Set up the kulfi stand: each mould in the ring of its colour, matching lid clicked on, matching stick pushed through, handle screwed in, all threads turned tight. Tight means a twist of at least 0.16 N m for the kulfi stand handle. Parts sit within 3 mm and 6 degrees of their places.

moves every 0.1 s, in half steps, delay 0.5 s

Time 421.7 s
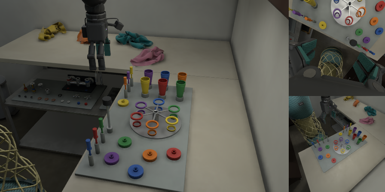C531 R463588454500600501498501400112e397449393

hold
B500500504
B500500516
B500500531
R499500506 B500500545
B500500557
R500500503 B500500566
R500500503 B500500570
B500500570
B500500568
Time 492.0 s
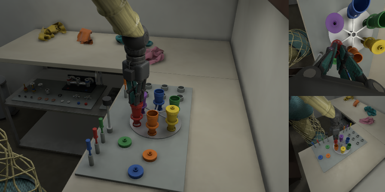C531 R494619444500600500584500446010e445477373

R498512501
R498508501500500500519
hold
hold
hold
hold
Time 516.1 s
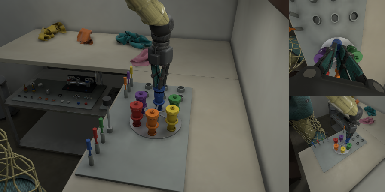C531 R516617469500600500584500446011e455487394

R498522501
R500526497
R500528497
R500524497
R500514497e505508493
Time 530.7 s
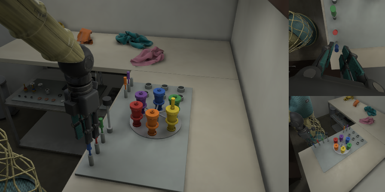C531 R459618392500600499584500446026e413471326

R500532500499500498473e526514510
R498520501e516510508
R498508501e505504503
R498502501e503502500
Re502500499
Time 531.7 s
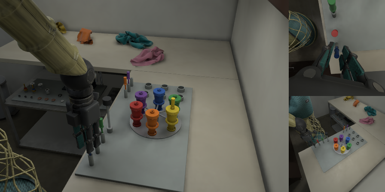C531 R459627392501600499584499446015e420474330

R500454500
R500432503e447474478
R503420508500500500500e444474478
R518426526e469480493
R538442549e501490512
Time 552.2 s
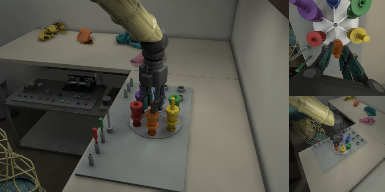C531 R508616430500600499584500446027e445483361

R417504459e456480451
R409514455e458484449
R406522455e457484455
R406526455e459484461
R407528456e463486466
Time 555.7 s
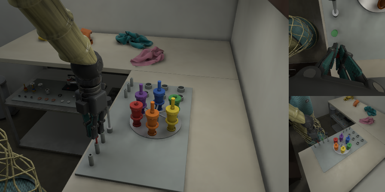C531 R462623406500600499584500446006e425471341

R564460572e532500544
R565460573e534502547
R565462573
R567466575
R564472575
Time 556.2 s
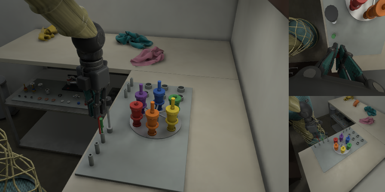C531 R468607413500600499584499446006e421467341

R558482567e537512550
R545494551
R526508530
R510516513
R501512502502500499500
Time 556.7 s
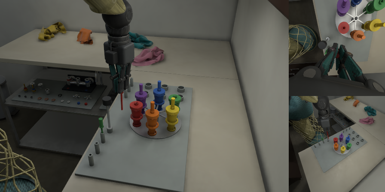C531 R486597434500600499584500446006e431467357

hold
hold
hold
R498500501
hold
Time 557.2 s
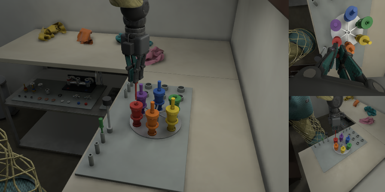C531 R494597444500600499584500446006e436470364

hold
R499500498
hold
R500506500
R500512503
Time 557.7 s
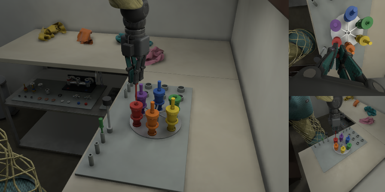C531 R494598444500600500584500446006e436470364

R500518503
R500524500
R500536500
R498548501
R498556501e526524513
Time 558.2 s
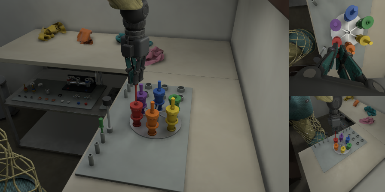C531 R494599443500600500584500446006e437470364

R498556501
R500542500
R500526500
R498514501
R497508500500500500520
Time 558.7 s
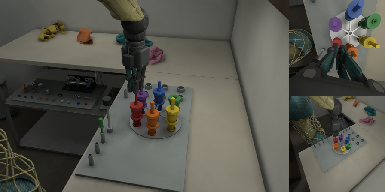C531 R494612443500600499584500446006e442474368

R500504500
hold
hold
hold
hold
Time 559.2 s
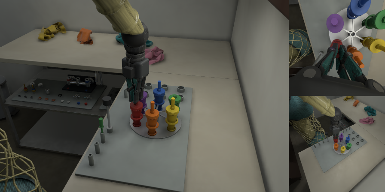C531 R494617443500600500584500446008e444477371

R497478500
R497456500
R496438498500498500500e473478473
R489434493500496500500e470478465
R471452479500486500500e467482455
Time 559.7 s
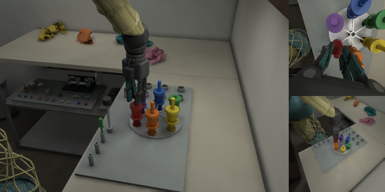C531 R494618443500600500584500446026e445477371

R453476466500474500500e468490446
R448494460498466501500e473498443
R452502461498464501500e478504446
R454506465498464501500e481508446
R456506466500462500500
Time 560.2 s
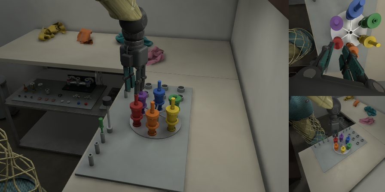C531 R491604441500600500587500450026e437471363

R454508465500462500500
R450510463498464501500
R450514463498466501500e479516450
R452524464498470501500e484520454
R463542473500480500500e501520476
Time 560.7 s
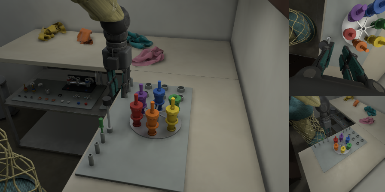C531 R478604430501600500598499482026e431473347

R478554485500490500500e517518502
R491550495498496501500e523516513
R496532498
R499514498
R497504500
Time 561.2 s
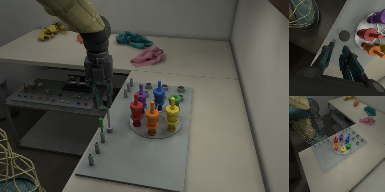C531 R465612420501600500599499511026e427477335

R500500503
hold
hold
hold
R498518501
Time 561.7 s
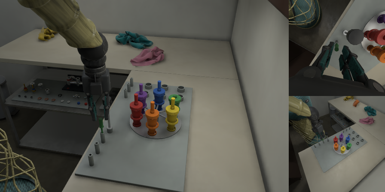C531 R465618419501600499599500512026e430479337

R498538504
R500542503e526518513
R500532500500500500473e519518508
R499520498e511510504
R498508501e505504503
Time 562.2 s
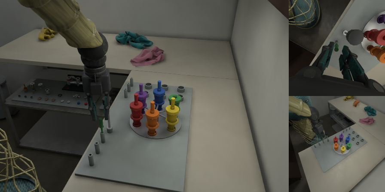C531 R464621419500600499599500512026e431480339

R500502503e501500502
Re501500502
hold
hold
hold
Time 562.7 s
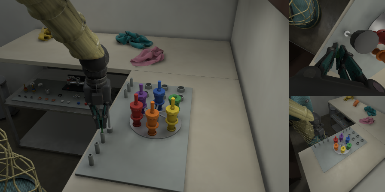C531 R465627420500600499599500512007e436483341

hold
R500478500
R500454500
R501428502e459474471
R507416505e457474471
R529426518500494500500e476484486
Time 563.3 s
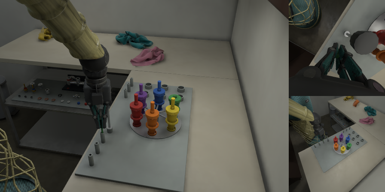C531 R465627420500600499599500512006e436483342

R555446531500488500500e503496508
R578460541500482500500e525506526
R589466545500476500500e536512533
R591472545500472500500e540518538
R593476547502468499500e541520542
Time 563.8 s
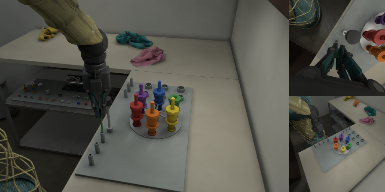C531 R467610421501600499599499514006e427477336

R595478550502466499500e543522545
R594478551500466497500e546524548
R595480553500466497500e544526552
R594482551502466499500e543528555
R592484550502468499500e543530558
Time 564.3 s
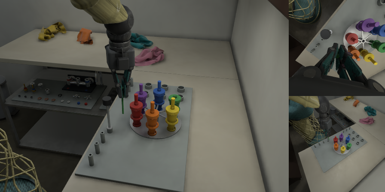C531 R490601433500600499593501537006e437481345

R594486548500472497500e541530559
R582494543500478497500
R566502535500486497500
R540512522500492497500
R517516509
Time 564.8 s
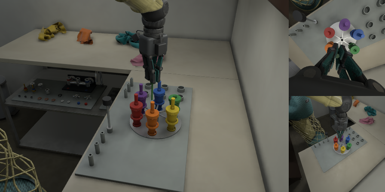C531 R516595447499600500577501564006e449488360

R505512503
hold
hold
hold
R499498498
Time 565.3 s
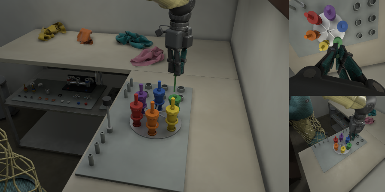C531 R531597455500600500568500573006e456495372

hold
hold
R500500500
hold
R498498501
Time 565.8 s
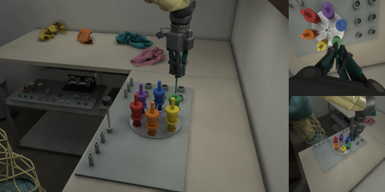C531 R531598455501600500568500573006e456495372

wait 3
R497504502
R495512504
R497518502
R500524503
R500538500501498502500
R500550500
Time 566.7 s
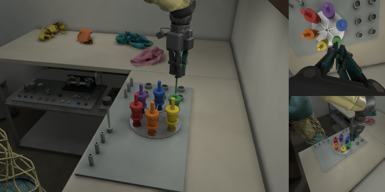C531 R531598455501600500568500573006e456495372

R500556500500500500500e514528504
R498554501e514528504
R497544500
R500526500
R498514501
